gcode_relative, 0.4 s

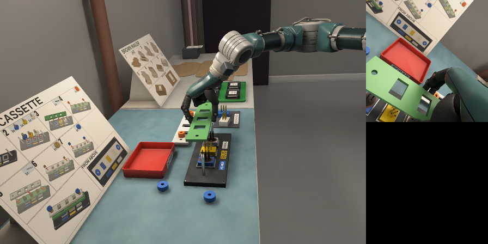R 623 -201 970, -1 0 -100, 100 -7 -1, 50, tips 15 13 124, 24 78 125, 7 78 125, -10 43 56, -22 42 51. Base. Camera 542 588 1325, 16 -90 -42, -99 -13 -9

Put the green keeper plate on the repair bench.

G91 G1 X35.9 Y-78.4 Z-1.1 A0.0 B0.0 C0.0 S35.7
